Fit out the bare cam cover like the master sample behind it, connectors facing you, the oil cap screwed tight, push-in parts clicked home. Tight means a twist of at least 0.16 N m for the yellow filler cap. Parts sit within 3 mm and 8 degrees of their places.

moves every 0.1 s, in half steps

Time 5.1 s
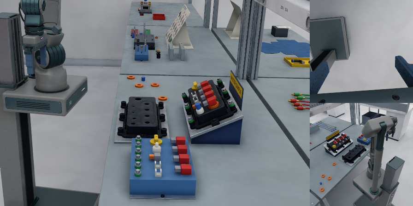C521 R396624638500600500486500401110e395546724

hold
B497500494
B490500480
B480501461
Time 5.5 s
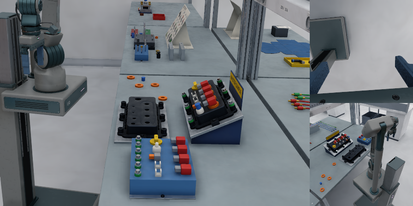C521 R390624638499600500483500402110e393546724

R494500499 B471501444
B467502437
B468502438
R500498500 B472502446
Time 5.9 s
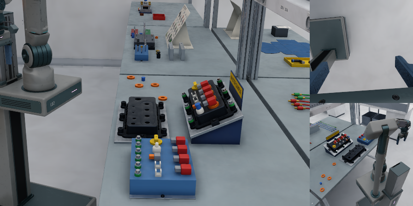C521 R357624638500600500465500406110e377546722

B480501462
R502500500 B490500482
B500500492
R508502499 B508500486
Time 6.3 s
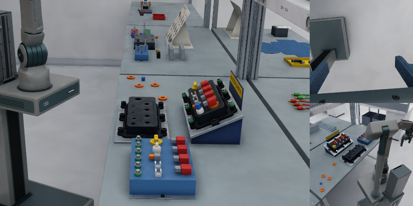C521 R347624640500600500460500409110e370546723

R502500500 B515500469
B521499452
B527499440
B531498432
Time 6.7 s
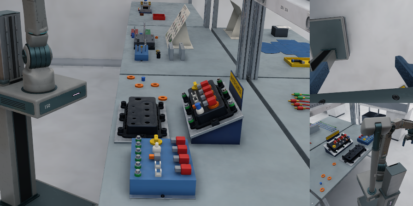C521 R340624637500600500447500415110e373546717

R500500498 B534498427
R498500500 B535498424
B534498426
B532498429
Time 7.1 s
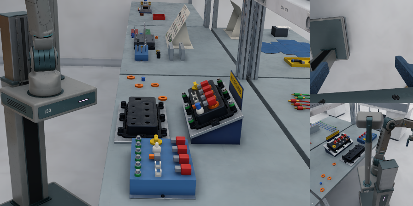C521 R328624634500600500430500428110e378546705

B529498435
B525498446
R500500500 B519499459
R500500500 B512499475
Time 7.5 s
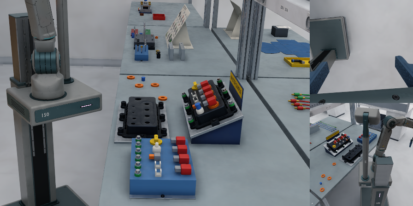C521 R320624633500600500420500440110e380546696

B505499490
R502500500
hold
hold
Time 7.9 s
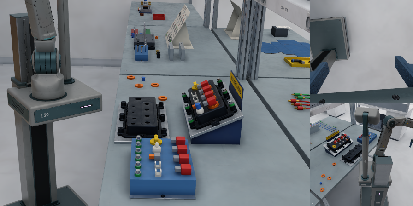C521 R320624634500600500420500440110e380546695

hold
hold
hold
R512486499500498500500
R528474499500496500460
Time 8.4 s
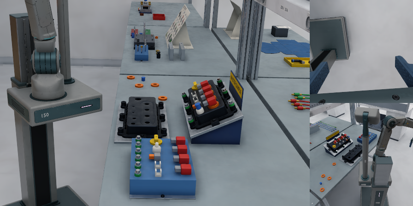C521 R321623633500600500420500440110e380546696

R560472501500494500460
R589480500500492500476
R607490500500490500500
R611496499500490500500
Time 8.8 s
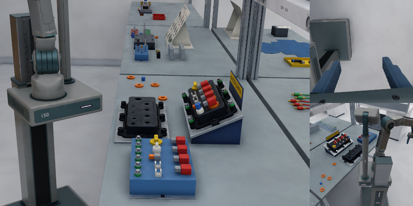C521 R334619633499600499423499436068e380544709

R613500499500490498500
R613500499500490498500
R613500499502490500500
R613500499502492500500
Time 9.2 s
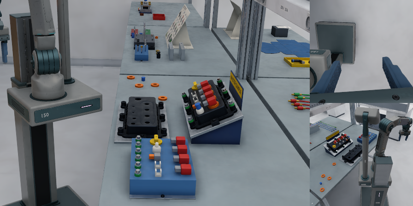C521 R361619633499600500428499430068e378543718

R613500499500490498500
R613500501500490498500
R612500503500490498500
R614500505500490500500
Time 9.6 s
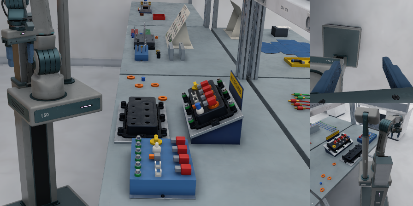C521 R386619633499600500433499425068e378543720

R612500511500490500500
R611500517500490498500
R610500523500490498500
R610500527500490500500
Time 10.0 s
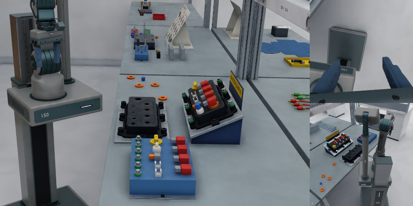C521 R410619637499600500439499421068e380543718

R607500532500490500500
R606500540500490498500
R601500548500490498500
R599500552500490498500
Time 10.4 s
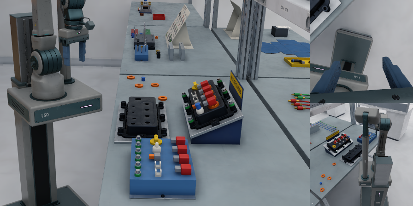C521 R432619645499600500445499416068e383543716

R596502557500490500500
R593500563500490500500
R587500570500492498500
R582500574500490498500
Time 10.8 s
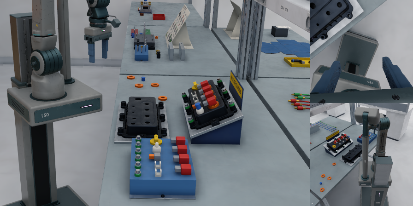C521 R452619659499600499451499413068e386543715

R580500580500490500500
R577500583500490500500
R571500587502490498500
R564500590502490498500
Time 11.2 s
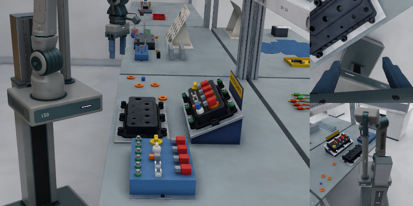C521 R468619677499600499458499409068e391543714

R562500594500490500500
R557500597500490500500
R553500599500490500500
R551500600500490500500
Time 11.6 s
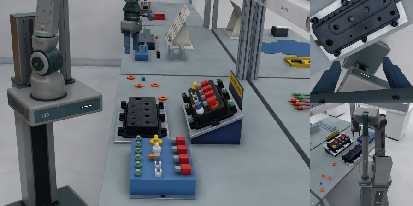C521 R481619697499600499464499407068e396544714

R551500600502490500500
R551500600502490498500
R549500600500490498500
R549500602500490500500
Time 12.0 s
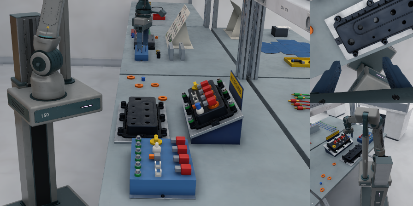C521 R491619719500600499471499404068e405545714

R551502600500490500500
R551502600500490500500
R549500600502490498500
R549502600502490498500
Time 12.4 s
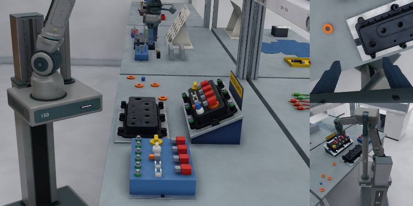C521 R502619741500600499479499402068e419549715

R549514598500490500500
R548528594500490500500
R541554583500490500500
R531578566500492498500
